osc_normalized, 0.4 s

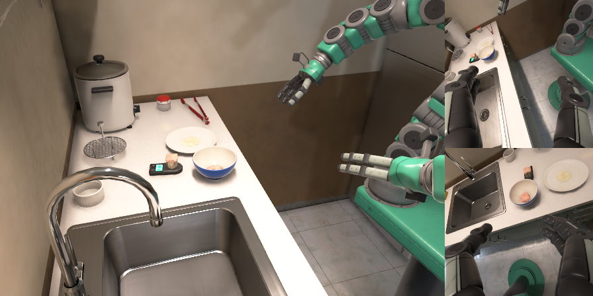R 372 -442 253, 72 0 -69, -28 -92 -29, 84, tips 0 -54 146, 12 46 147, -12 46 147. L 454 31 305, -18 -81 -56, -85 41 -32, 126, tips 0 75 145, 12 -74 147, -12 -74 147. Camera 962 427 718, -33 -78 -53, -92 39 1

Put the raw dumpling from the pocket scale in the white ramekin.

[0.522, -0.145, -0.199, -0.118, 0.040, -0.007, 0.03, 0.000, 0.070, 0.000, 0.000, -0.039, 0.000, 0.000, -0.039, 0.000, 0.000, 0.000, 0.000, 0.000, 0.000, 0.000, -1.00, 0.000, 0.000, 0.000, 0.000, 0.000, 0.000, 0.000, 0.000, 0.000]
